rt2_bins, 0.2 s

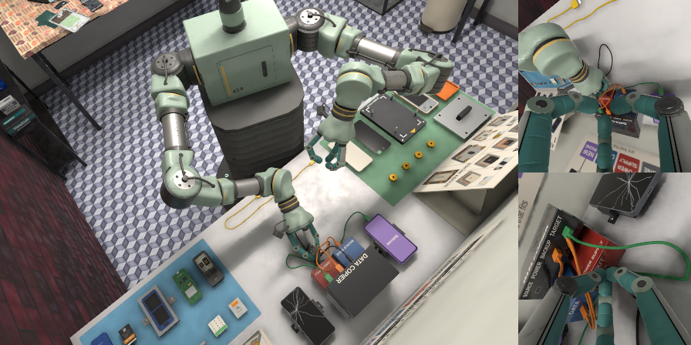R 615 11 847, 85 15 -51, -48 -20 -85, 0, tips 0 -5 147, 7 5 149, -7 5 148. L 438 109 1027, 30 -40 -86, -47 73 -50, 16, tips 0 16 132, 14 -8 133, -14 -8 132. Base. Camera 871 -105 1873, -49 4 -87, 30 95 -12

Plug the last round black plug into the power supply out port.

0 121 123 132 138 129 144 212 128 120 128 135 133 128 121 132 128 128 128 128 128 128 128 225 128 128 128 128 128 128 128 128 128 128 128 128
